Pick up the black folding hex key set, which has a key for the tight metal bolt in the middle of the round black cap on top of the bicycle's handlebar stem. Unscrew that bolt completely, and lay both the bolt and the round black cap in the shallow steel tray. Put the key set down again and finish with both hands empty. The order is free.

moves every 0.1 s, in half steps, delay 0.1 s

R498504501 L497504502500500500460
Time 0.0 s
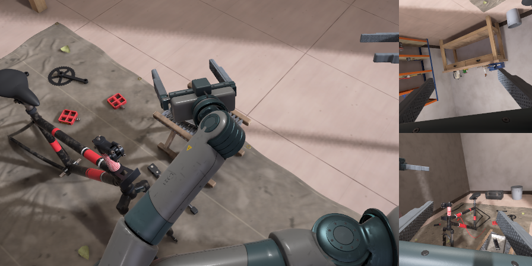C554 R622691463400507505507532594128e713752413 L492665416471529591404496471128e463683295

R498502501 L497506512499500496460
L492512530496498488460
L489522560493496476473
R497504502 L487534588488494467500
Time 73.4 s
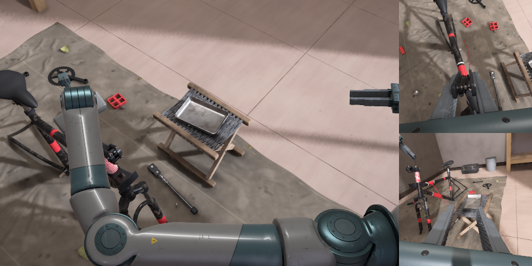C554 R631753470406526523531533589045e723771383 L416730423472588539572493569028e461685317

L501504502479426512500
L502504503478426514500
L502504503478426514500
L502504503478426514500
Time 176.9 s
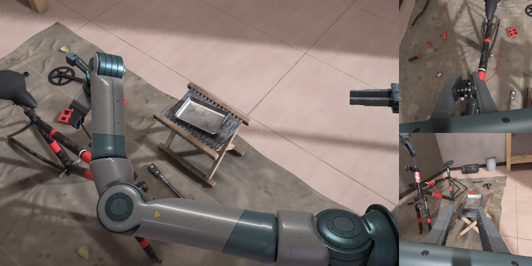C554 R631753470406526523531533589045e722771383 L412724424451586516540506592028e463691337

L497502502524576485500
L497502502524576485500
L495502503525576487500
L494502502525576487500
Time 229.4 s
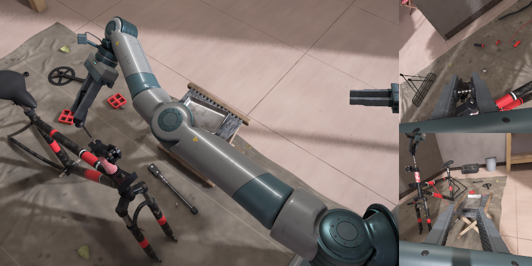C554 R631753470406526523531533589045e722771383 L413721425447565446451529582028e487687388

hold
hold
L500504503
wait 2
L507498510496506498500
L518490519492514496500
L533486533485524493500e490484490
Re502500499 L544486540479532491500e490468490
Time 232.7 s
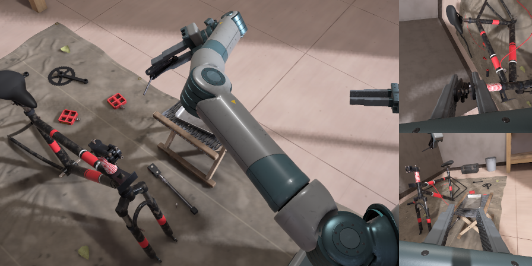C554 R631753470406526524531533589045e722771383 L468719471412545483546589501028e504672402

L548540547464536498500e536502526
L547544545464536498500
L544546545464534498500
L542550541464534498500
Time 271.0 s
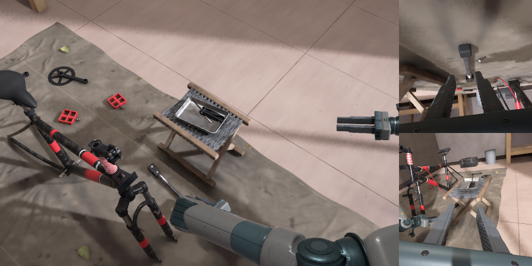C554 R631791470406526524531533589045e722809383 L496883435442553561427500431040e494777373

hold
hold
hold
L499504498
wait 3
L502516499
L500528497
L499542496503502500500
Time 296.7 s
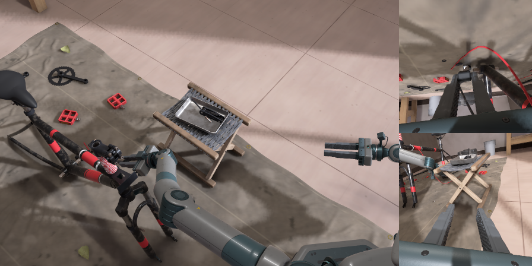C554 R631834470406526524531533589045e754818395 L420866474424557532461500408023e484785381

L513506508
L515506511
L517506513
L517506513
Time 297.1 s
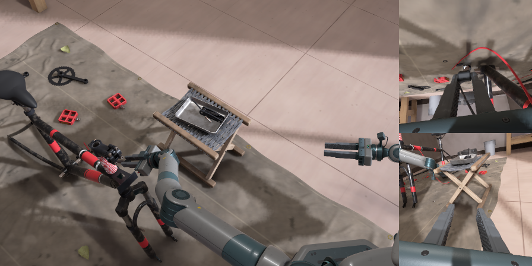C554 R631834470406526524531533589045e754818395 L421866475424557531462500408023e485785382

L518506514499502498500
L517506513
L515506514
L513506511
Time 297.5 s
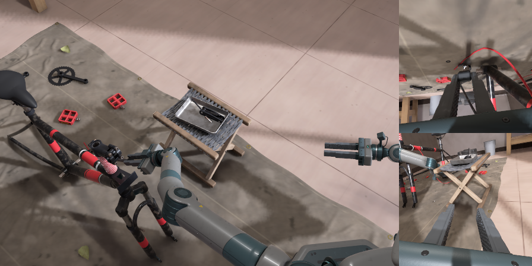C554 R631834470406526524531533589045e754818395 L424866477424557531462499408023e486786383

L509506509499502496500
hold
hold
L504506502
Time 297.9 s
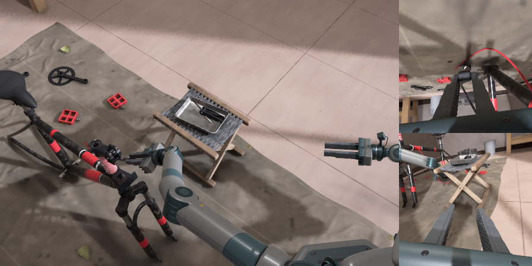C554 R631834470406526524531533589045e754818395 L425866478424557531462499408023e487786385

hold
hold
L492502496
L485500489
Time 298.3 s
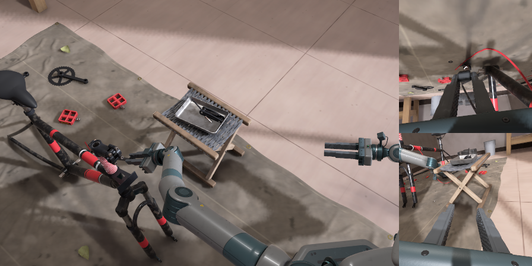C554 R631834470406526524531533589045e754818395 L426866478424557532461500408023e487786384

L483502480
L486506473
L494508477
L501508484
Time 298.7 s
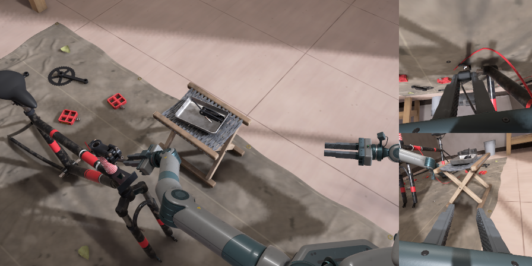C554 R631834470406526524531533589045e754818395 L424866475425558533460500408023e484785382

L505508494
L511508502
L516506506499498498500
L519506509
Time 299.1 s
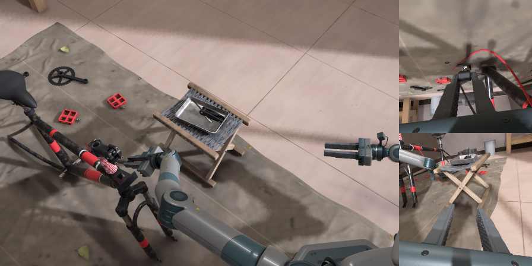C554 R631834470406526524531533589045e754818395 L424866474424557532461500408023e483785380

L519504509
L519504509
L519504509
L516502508
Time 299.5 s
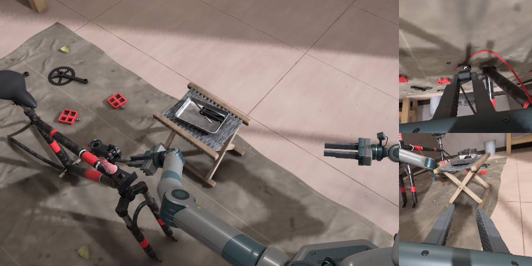C554 R631834470406526524531533589045e754818395 L427866475424557531462499408023e485785382

L510498507e500484503
L506494505
L502488503
L500486500500502500500
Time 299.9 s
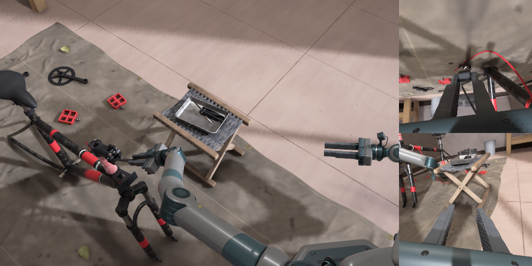C554 R631834470406526524531533589045e754818395 L429865476425559531461500408023e485784383

L497488500
hold
hold
hold
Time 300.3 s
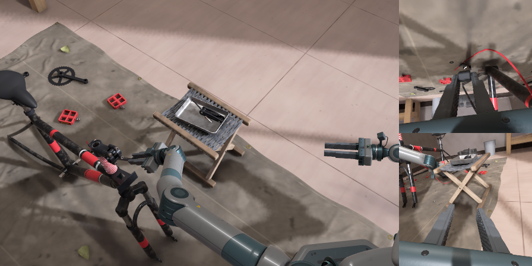C554 R631834470406526524531533589045e754818395 L429863476426559532460500408023e484782382

hold
L484486519500498497500
L475474537497496492500
L480478544
L496494535
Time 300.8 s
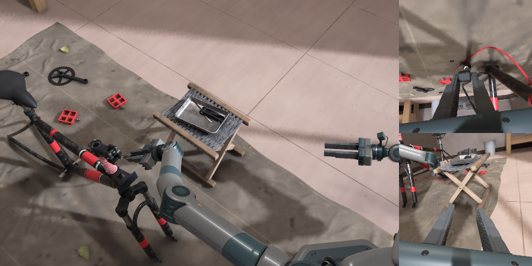C554 R631834470406526524531533589045e754818395 L427860479428562530462500408023e485781383

L502510520501500502500
L504516509
L504510502
L510508497
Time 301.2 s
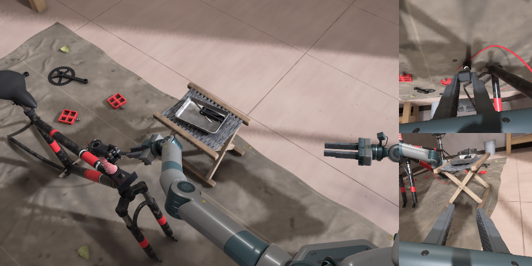C554 R631834470406526524531533589045e754818395 L427861482428563529462500407023e489782387

L518506494500502503500
L521504492
L525504490501504502500
L526504489500504500500
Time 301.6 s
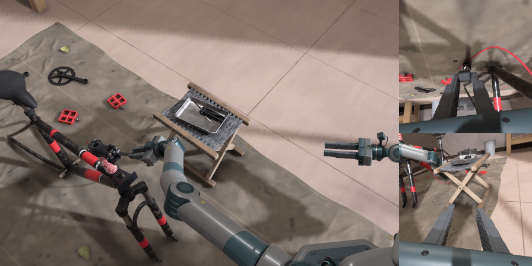C554 R631834470406526524531533589045e754818395 L430861481427562530462499408023e488782387

L527504490502506499500
L527506490
L525506490500504500500
L521506492
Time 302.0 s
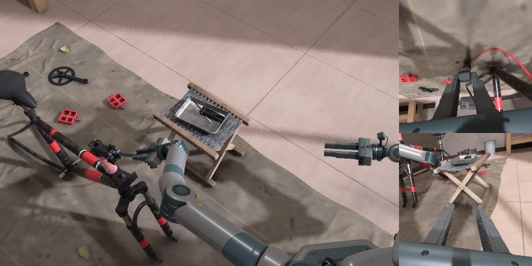C554 R631834470406526524531533589045e754818395 L434861479428562532459500409023e485781384

L514506495
hold
L502504499
hold
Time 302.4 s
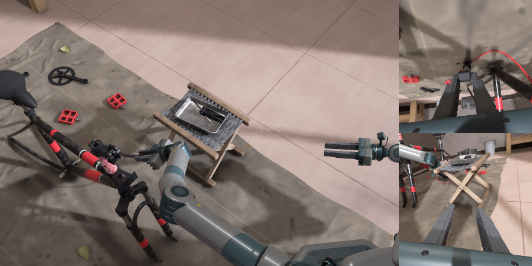C554 R631834470406526524531533589045e754818395 L436861479428562533458500409023e484780383

hold
hold
L489500505502506503500
L478498511503512508500
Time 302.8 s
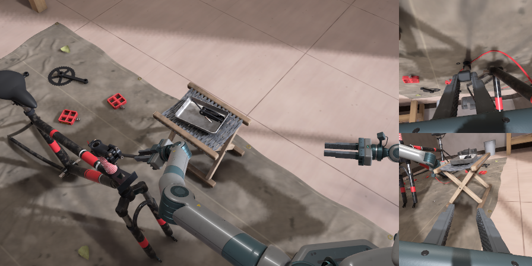C554 R631834470406526524531533589045e754818395 L436861478428562533458500409023e484780382

L466506524505518511500
L463518534507520513500
L468536538507518513500
L473546531505514511500
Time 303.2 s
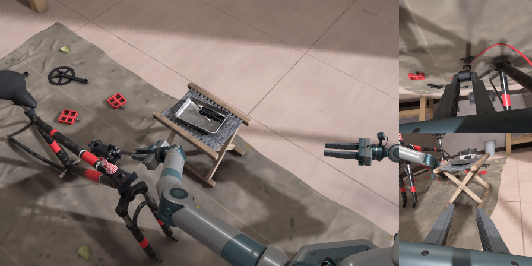C554 R631834470406526524531533589045e754818395 L431862482430558541450500414023e483781381

L482546520504508509500
L488542511
L488528504502498506500e518516519
L480518500502496503500e513508515
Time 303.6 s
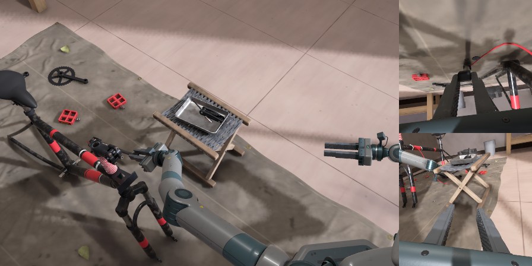C554 R631834470406526524532533589045e754818395 L429868486429554546446500416023e487788384

L470510497500492500500e513506515
L464506494499488498500
L464506494
L472506495498490501500
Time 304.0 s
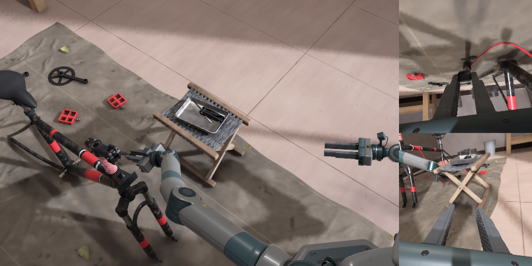C554 R631834470406526524531533589045e754818395 L424869485427553544449500414023e489789386

L486496498
L499484496499494498500
L512476486
L518472477499498498500
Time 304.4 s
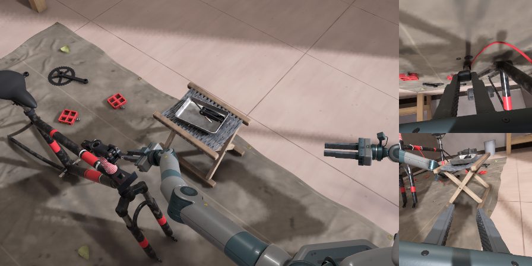C554 R631834471406526524531533589045e754818395 L422868484426554540452499412023e491790387

L521474468499500498500
L522478465
L518480470499502498500
L514486478
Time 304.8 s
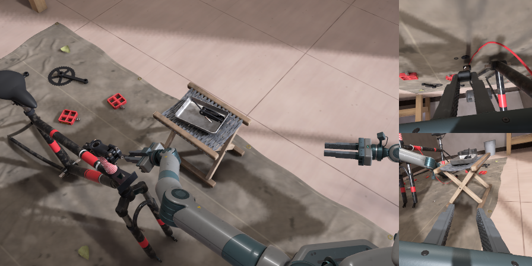C554 R631834470406526524531533589045e754818395 L425863479427556539452499412023e484784382

L506492488500500500500
L504498495
hold
L500502500502500503500
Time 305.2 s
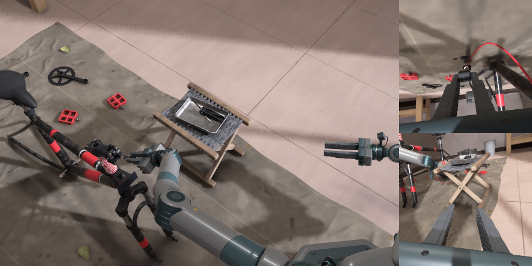C554 R631834470406526524531533589045e754818395 L427862477428558539452499412023e481781378

hold
L498504501502502503500
hold
hold
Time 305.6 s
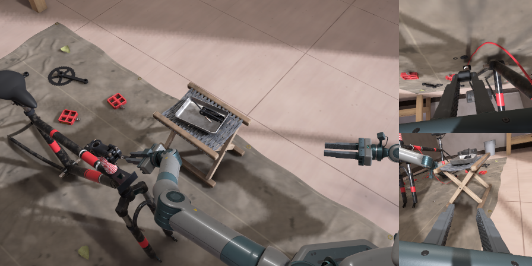C554 R631834470406526524531533589045e754818395 L427862477428557540452500412023e481781378

L500502500502500503500
hold
hold
hold
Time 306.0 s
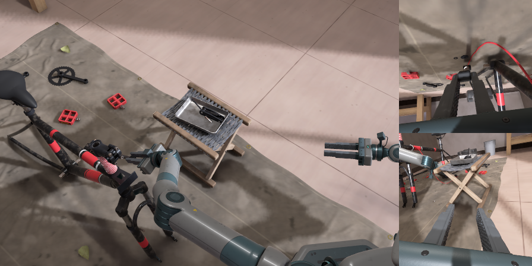C554 R631834470406526524531533589045e754818395 L427862477428557540451500413023e481781378

L507504500
L518504494500500500500
L529506492499500498500
L535508490498500497500
L524512493498500497500
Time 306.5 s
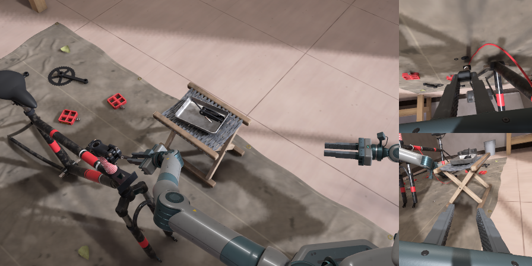C554 R631834470406526524531533589045e754818395 L429862476428557540452500413023e480781377

L512516496498500497500
L505514497
L508510494
L518508487
